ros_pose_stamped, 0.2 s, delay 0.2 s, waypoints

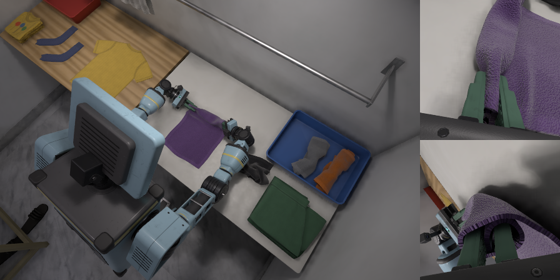R 641 -50 42, 13 85 -51, -34 -44 -83, 10. L 632 141 21, 13 -89 -43, -99 -15 1, 12. Base. Camera 202 -385 1267, 25 25 -94, 61 -79 -5
right_pose: {position: {x: 0.6412, y: -0.0496, z: 0.0416}, orientation: {x: -0.849, y: 0.181, z: 0.031, w: 0.495}}
right_gripper: {position: 0.0105}
left_pose: {position: {x: 0.6323, y: 0.1408, z: 0.0206}, orientation: {x: 0.642, y: -0.549, z: 0.405, w: 0.351}}
left_gripper: {position: 0.0120}
base: {forward: 0.0000, left: 0.0000, turn_left: 0.000}

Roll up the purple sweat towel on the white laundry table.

right_pose: {position: {x: 0.6378, y: -0.0764, z: 0.0534}, orientation: {x: -0.849, y: 0.183, z: 0.030, w: 0.495}}
right_gripper: {position: 0.0108}
left_pose: {position: {x: 0.6319, y: 0.1405, z: 0.0196}, orientation: {x: 0.642, y: -0.549, z: 0.404, w: 0.352}}
left_gripper: {position: 0.0093}
base: {forward: 0.0000, left: 0.0005, turn_left: 0.000}
